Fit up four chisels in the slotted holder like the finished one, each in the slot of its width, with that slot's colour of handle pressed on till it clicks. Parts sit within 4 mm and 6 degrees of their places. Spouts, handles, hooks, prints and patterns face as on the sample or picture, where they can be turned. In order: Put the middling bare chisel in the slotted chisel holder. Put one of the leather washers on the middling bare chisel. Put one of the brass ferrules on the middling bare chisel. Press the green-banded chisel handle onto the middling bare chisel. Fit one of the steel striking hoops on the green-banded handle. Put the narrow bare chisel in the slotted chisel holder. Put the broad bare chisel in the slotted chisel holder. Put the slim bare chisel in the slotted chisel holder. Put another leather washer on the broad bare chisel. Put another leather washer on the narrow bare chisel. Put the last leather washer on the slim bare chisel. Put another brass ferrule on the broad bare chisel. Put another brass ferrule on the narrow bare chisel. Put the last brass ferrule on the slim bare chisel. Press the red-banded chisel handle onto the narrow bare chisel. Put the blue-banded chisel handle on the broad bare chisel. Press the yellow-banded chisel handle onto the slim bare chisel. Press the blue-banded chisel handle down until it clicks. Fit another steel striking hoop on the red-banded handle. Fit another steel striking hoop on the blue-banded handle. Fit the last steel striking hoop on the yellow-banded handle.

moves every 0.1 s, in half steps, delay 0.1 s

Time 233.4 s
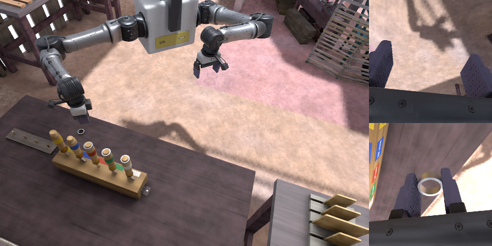C552 R402698404500600501474499596030e361662472 L535678465500600500411500455094e600642513

R504416410500526502500
R505432404500528500500
R507442402500528500500
R509456406500526502500
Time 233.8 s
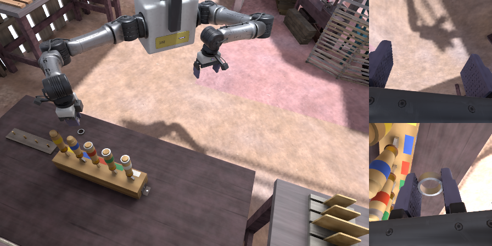C552 R403681386501600501492499600030e376656457 L535678465500600500411500455094e600642513

R507468416500522502500
R504490438498516502500
R502510462498510502500
R501524482500506502500
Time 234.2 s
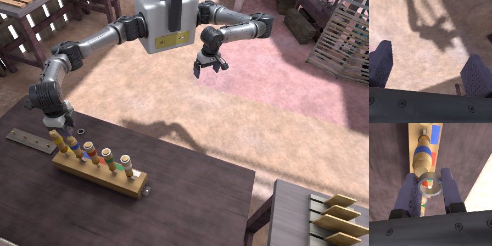C552 R404675371500600500506500600030e391652448 L535678465500600500411500455094e600642513

R501526494
R500518498
hold
hold
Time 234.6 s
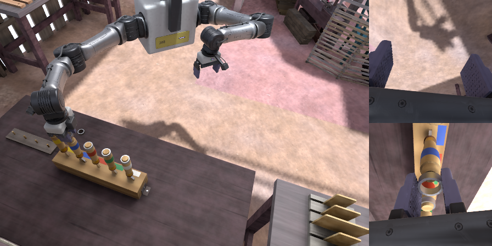C552 R404679369500600501508499600030e391654447 L535678465500600500411500455094e600642513

hold
R500506500
R500514500
R500516500
R500516500
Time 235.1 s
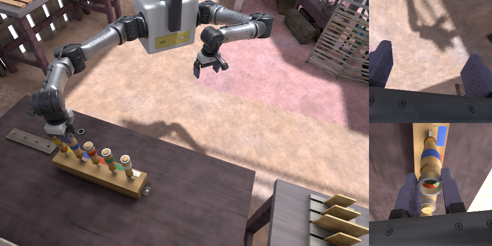C552 R404681369499600501508499600030e391655447 L535678465500600500411500455094e600642513

R500514500
R500512500498500500510
R500512500
R500512500500500500500
